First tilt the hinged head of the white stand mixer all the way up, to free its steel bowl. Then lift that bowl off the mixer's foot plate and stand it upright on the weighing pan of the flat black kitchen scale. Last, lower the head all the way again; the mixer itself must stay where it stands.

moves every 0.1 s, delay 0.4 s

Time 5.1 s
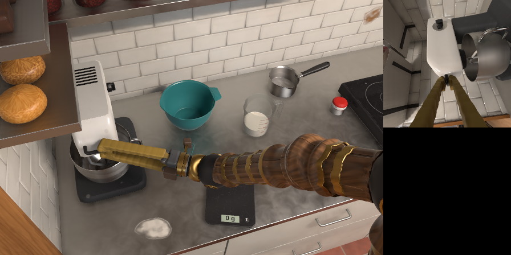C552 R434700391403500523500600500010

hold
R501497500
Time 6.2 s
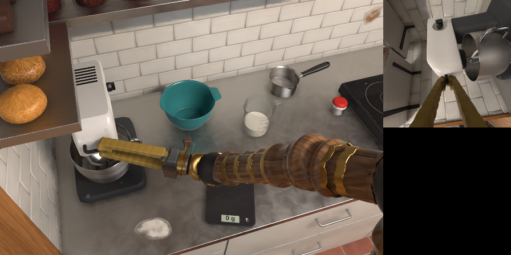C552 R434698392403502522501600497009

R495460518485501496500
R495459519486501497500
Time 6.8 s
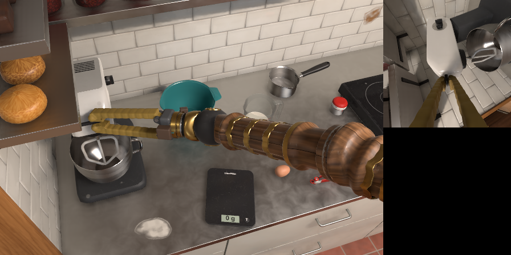C552 R431674401404520519512593464009

R493469526486500498500
R494473524488501498500
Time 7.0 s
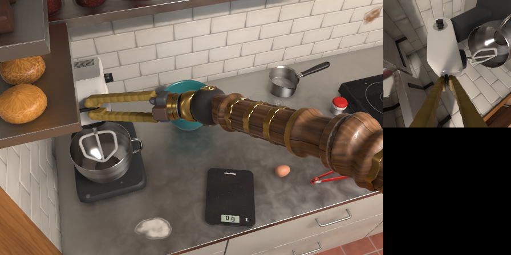C552 R429668405404524517515589457009

R495478520491501499500
R496483515493500500500
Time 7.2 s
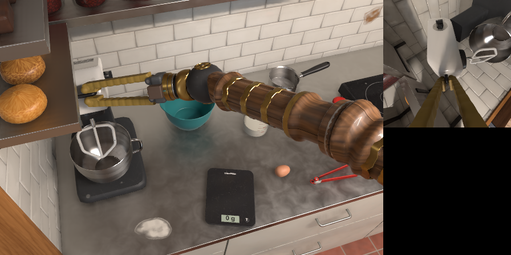C552 R427660413406531513519581444009

R497485512494500500500
R498486511494500500500
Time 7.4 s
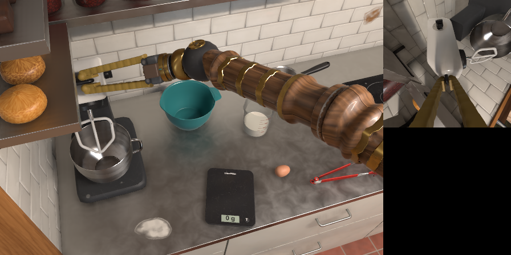C552 R426655418407535510521574436009

R498487510495500500500
R499488508496500500500
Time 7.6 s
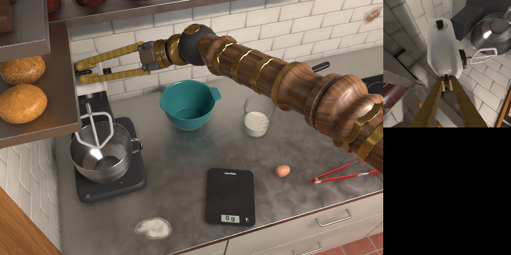C552 R425653421407536509522571433009

R500491504
hold
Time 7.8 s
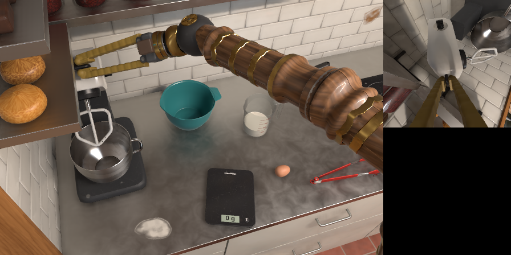C552 R424650425408538507522567429009

hold
R501496500500500500500
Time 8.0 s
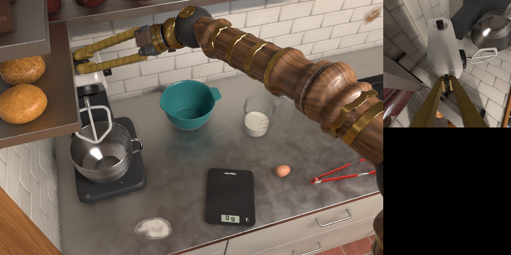C552 R423649427408539506523565427009

hold
hold
hold
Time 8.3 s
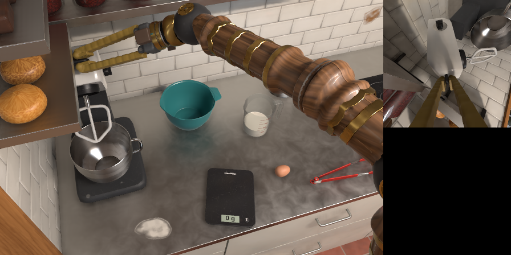C552 R423649427409540505524564427009

R501496500500500500500
hold
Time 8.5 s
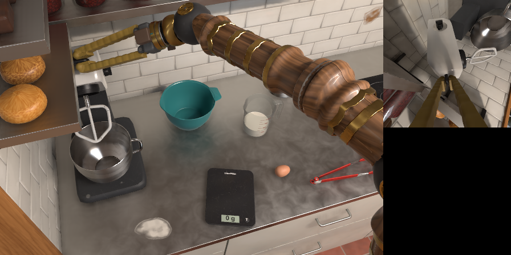C552 R423649427409541506524564427009

hold
hold
R500499500500500501517
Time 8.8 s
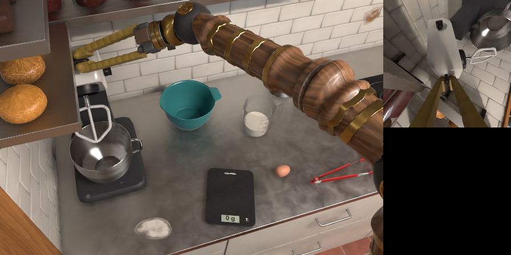C552 R423649427409541506524564427009

hold
hold
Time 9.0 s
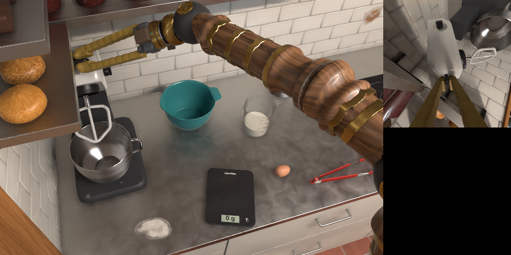C552 R423649427409541506524563427009

hold
R500501500
hold
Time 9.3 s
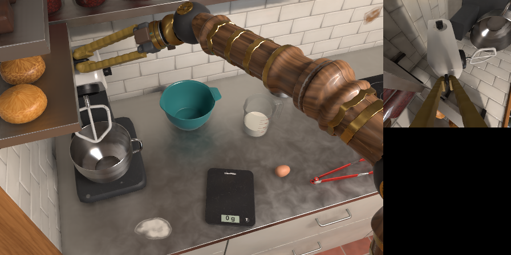C552 R423649427409541506524564427009

hold
hold
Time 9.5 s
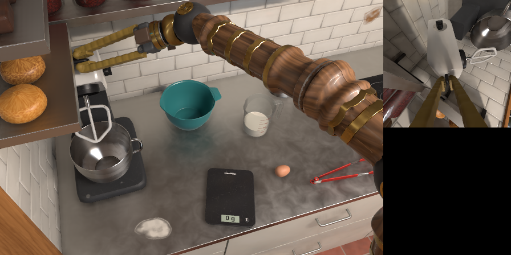C552 R423649427409541506524564427014

hold
hold
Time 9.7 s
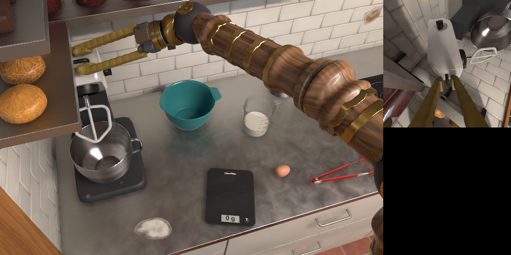C552 R423649427409541506524564427027

R500501499500500501500
R500501500500500502500
R500500500
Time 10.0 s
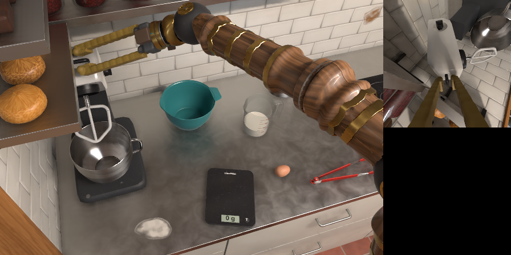C552 R423649427409540506524564427027

hold
hold
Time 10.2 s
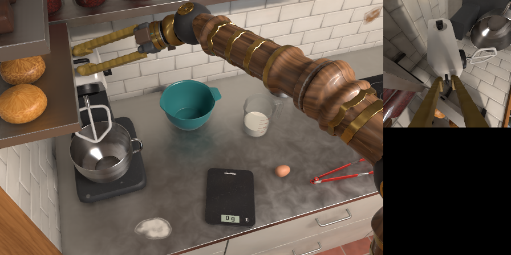C552 R423649427409540506523564427027

R501499500500500500503
R509494500
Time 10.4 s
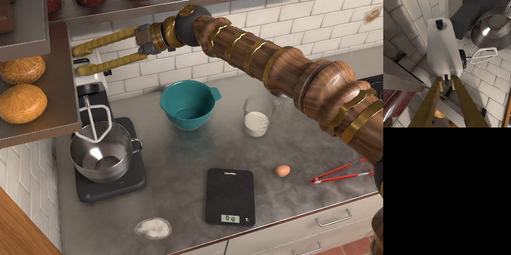C552 R423649427408539506522564427027

R519490500500499500500
R530491499503498498500
R535497499507496496500
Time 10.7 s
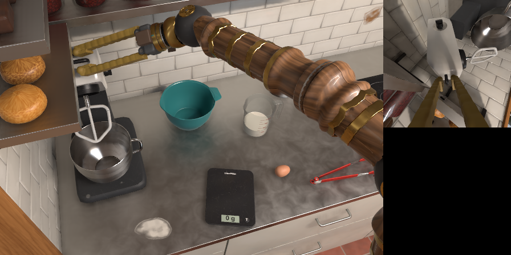C552 R423649427408539506522564427027

R530506499510493493500
R522517501513492491500
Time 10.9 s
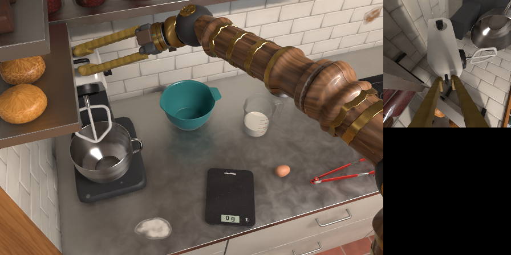C552 R424648427408539506522564427027

R517521500514491490500
R515522500514491490500
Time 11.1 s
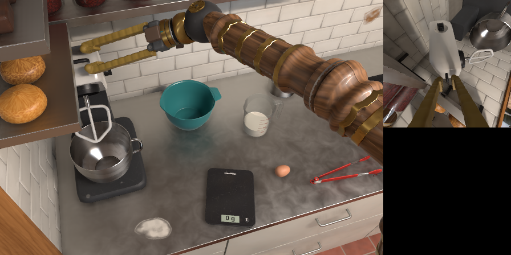C552 R431646427408540505524565428030

R513522500514491490500
R512522499514491490500
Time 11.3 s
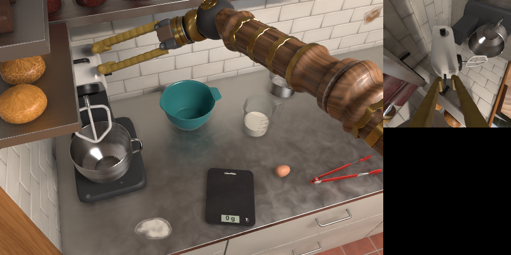C552 R438647427410543504530569434030

R510523499514491490500
R509524499514492490500
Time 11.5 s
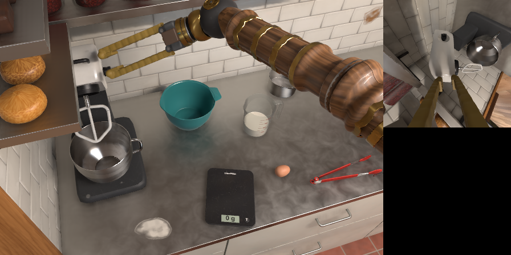C552 R442653427413550503541574447030

R508525499513492489500
R506524499513491489500
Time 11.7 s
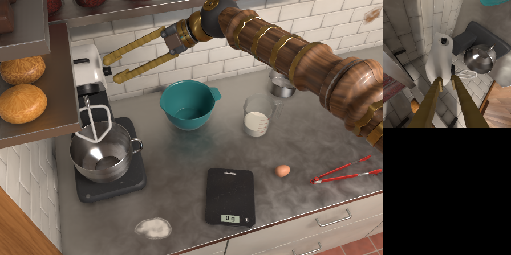C552 R444657427416554503547576456030

R504525499514491490500
R504525499514491490500
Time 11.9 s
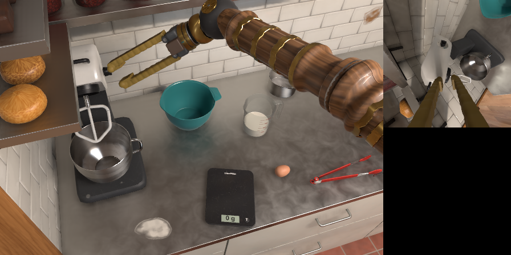C552 R447663427421561504557577470030

R503524499514491490500
R502525498513491490500
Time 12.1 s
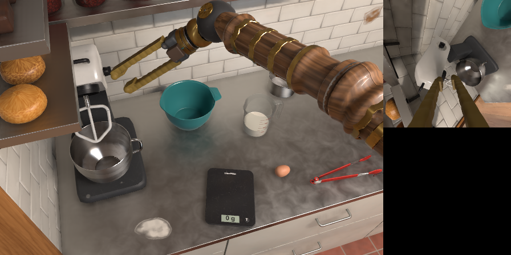C552 R449667426424565505562575479030

R501525498513491490500
R500525498514491490500
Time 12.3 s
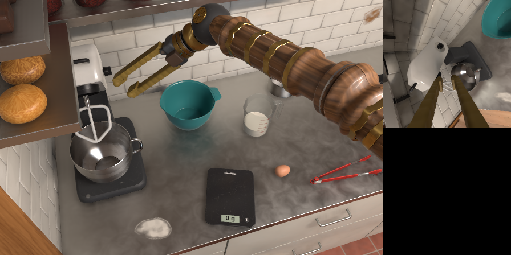C552 R449673426428569507569572491030

R499524498514491490500
R499525498514491490500
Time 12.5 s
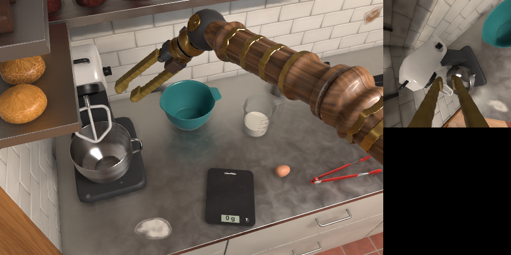C552 R450678426433573510574567504030

R498525498514491490500
R498525498513491490500
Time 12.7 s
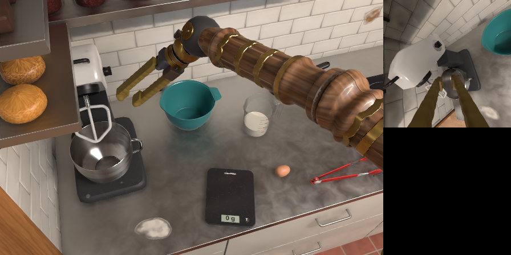C552 R450684426437577512578561516030

R497525498513491490500
R497524498514491491500
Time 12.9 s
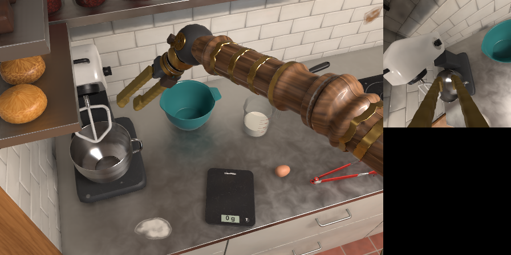C552 R450690425442580517580553527030

R496525497514491491500
R496525498513490491500
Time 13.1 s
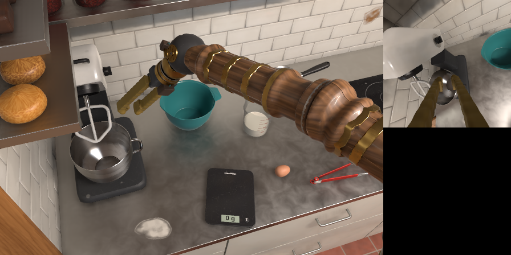C552 R450697425447582522581541541030

R497524498512490491500
R497521498512491492500
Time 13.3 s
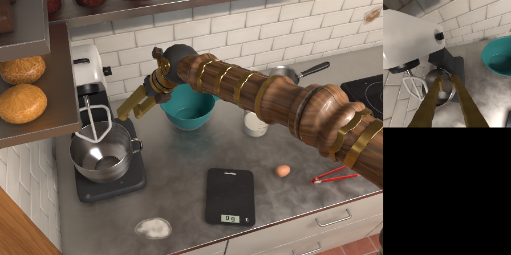C552 R449701424451583526581533548030

R497517498509493494500
R498511499506496496500
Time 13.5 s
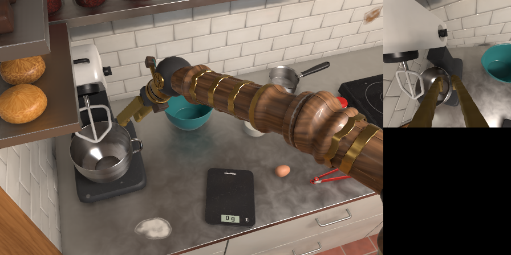C552 R448708424455583532578520559030

R499505499503498498500
hold
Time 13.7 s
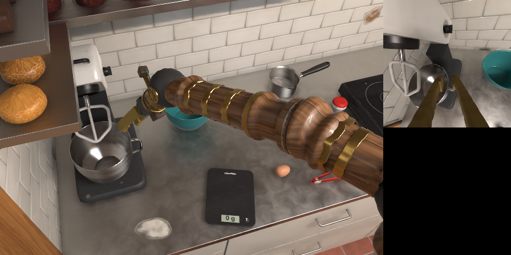C552 R447712423457583535575512565030

hold
hold
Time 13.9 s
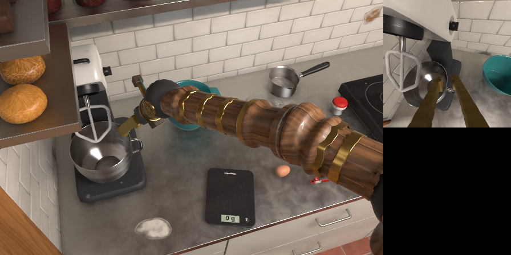C552 R447717423459582540571502570030

hold
R497505503
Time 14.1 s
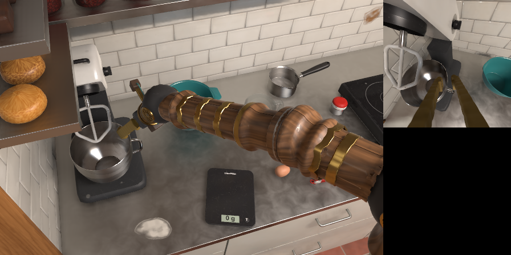C552 R446717423459582541571500571030

R494512506
R492517508
R491519509
R490521510
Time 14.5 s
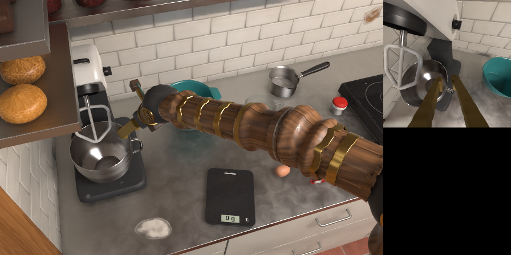C552 R446717423459582541571500571030

R491519510
R492516509
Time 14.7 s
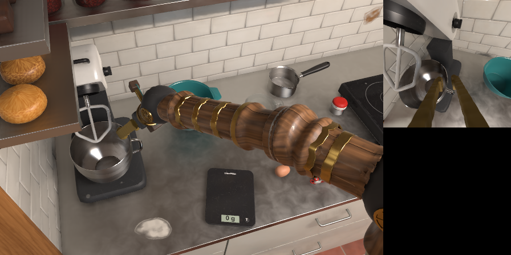C552 R445720424460582540571500571030

R494512506
R497507503
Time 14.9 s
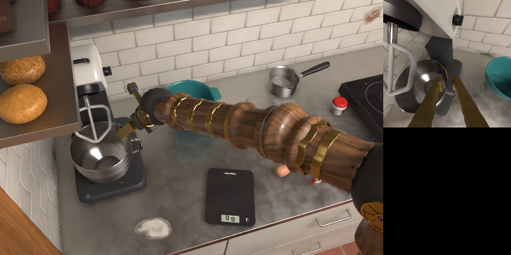C552 R443725427460582540571500571030

hold
hold
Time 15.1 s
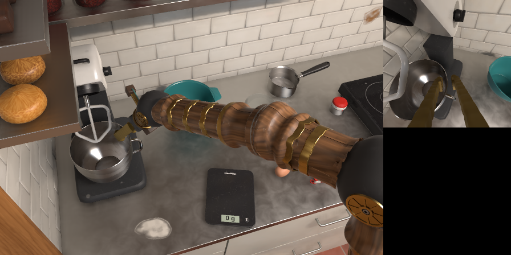C552 R441729428460582540571500571030

hold
R500500500500500500470
